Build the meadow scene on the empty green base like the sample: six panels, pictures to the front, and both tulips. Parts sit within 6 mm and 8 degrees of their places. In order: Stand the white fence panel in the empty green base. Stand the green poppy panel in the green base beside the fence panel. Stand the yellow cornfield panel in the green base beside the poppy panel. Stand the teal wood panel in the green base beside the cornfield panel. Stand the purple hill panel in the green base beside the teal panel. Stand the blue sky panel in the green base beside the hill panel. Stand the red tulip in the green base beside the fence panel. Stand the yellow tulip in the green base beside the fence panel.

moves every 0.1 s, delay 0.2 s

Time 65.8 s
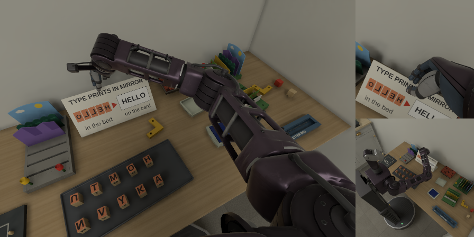C553 R432595355471595491456495590012t512527605i520552606m506552605r492534555l482532550e523570324

B493561500
B494555500
B495548500
B496540500
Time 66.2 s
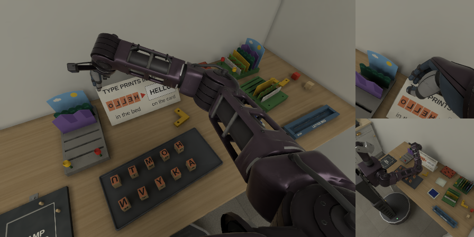C553 R433595355471595491456495590012t512527605i520552606m506552605r492534555l482532550e523570323

B496532500
B497524500
B498515500
hold
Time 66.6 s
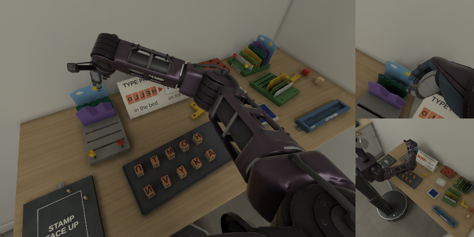C553 R433595355472595491456495590012t512527605i520552606m506552605r492534555l482532550e521570322

hold
hold
hold
hold
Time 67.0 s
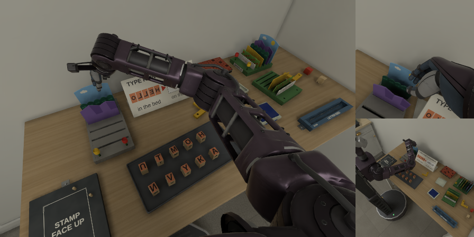C553 R433595355471595491456495590012t512527605i520552606m506552605r492534555l482532550e521570322

R498501499
R498507504
R497515510
R495525513
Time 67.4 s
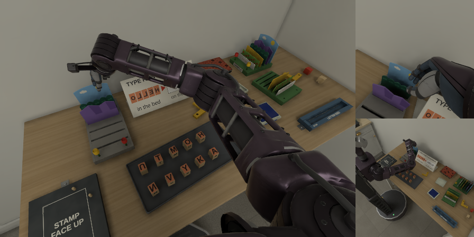C553 R433595355471595491456495590012t512527605i520552606m506552605r492534555l482532550e520570322

R493531513500501500500
R493530509
R494522504501501500500
R496512500
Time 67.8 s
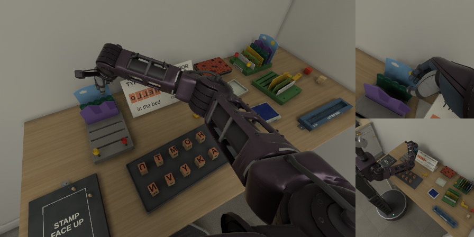C553 R431605360471595491457496590012t512527605i520552606m506552605r492534555l482532550e517573320

R498504499
hold
hold
hold
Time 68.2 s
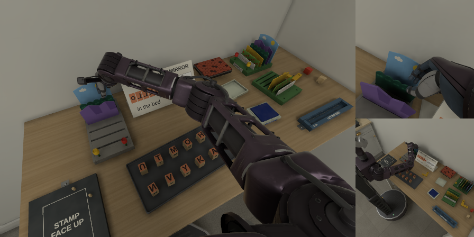C553 R429610361471595492457495590012t512527605i520552606m506552605r492534555l482532550e515576319

hold
hold
R499505498
R497512498
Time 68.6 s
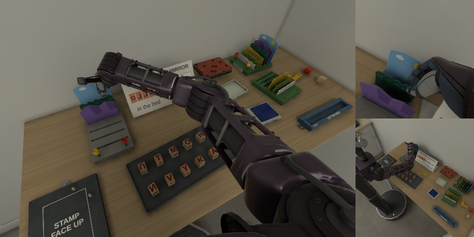C553 R429610361471595492457495590012t512527605i520552606m506552605r492534555l482532550e515576319

R496516498
R495514498
R497510498
R498506498
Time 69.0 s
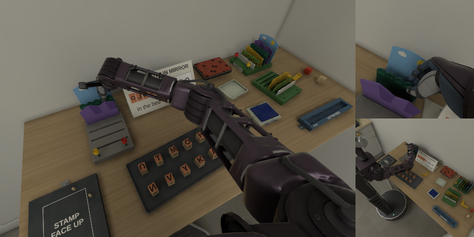C553 R428614361471595492457495590012t512527605i520552606m506552605r492534555l482532550e514578318

hold
hold
hold
Rt500505500i500494500m500495500
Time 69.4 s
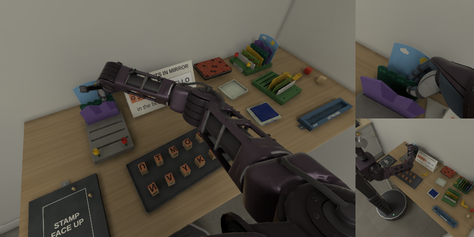C553 R428616361471595492457495590012t512527605i520552606m506552605r492534555l482532550e514579317

R499500499
Rt500505500i500493500m500495500
Rt500505500i500494499m500495500
Rt500505500m500495500
Rt501504499i499497499m500499499
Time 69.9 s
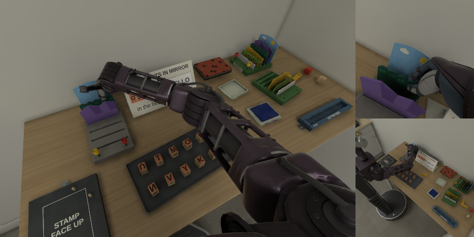C553 R428617361471595492457495590002t512532605i521546606m506546605r492534555l482532550e513579317

Rt501509496i498495498m499498498r500500499l500501499
Rt502514494i497493497m499496496r500500497l501500498
Rm499495497l501500498
Rt502513495i498492497m500494497l501500498
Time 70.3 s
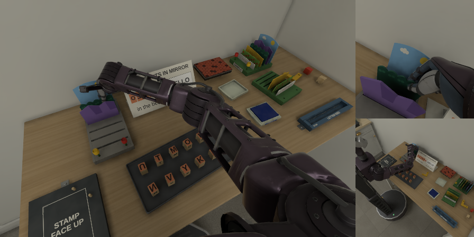C553 R428617361471595492457495590000t512533605i520544606m505545605r492534555l482533549e513579317

R500499498r500500498l501500498
R500498498r500500498l500500498
R500494499r500500498l500500498
R499489499
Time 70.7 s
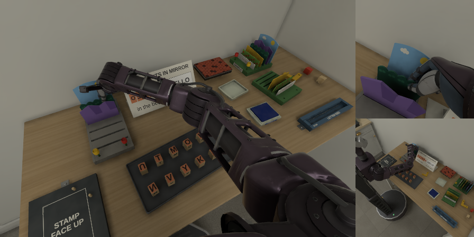C553 R428616361471595492457495590000t512533604i520544606m506545605r492534552l483533547e513579317

R499484499t501513495m499495498r500500498l500500498
R500478499
R501470499500499500500e503483507
R504461499m499494497r500501498l500501499
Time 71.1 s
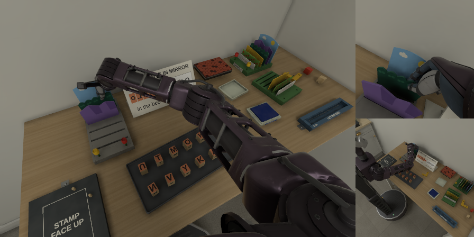C553 R428612361471595492457495590000t512533604i520544606m506545605r492534550l482533545e513578318

R510452499499499501500
R517448499499498501500
R526449498499497501500
R535456498499497501500e535477510
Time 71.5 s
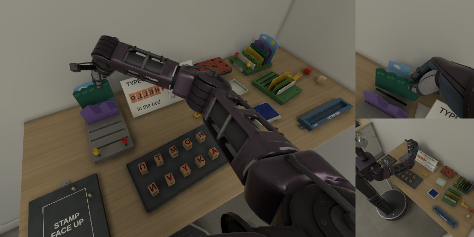C553 R430596361470595491456495590000t512533604i520544606m505545605r492535548l482534543e516571321

R545463499499497502500r499501499l500501500e548476509
R552474499499497502500e558477505
R557485499498497502500e559487500
R559495498498497502500e560497494
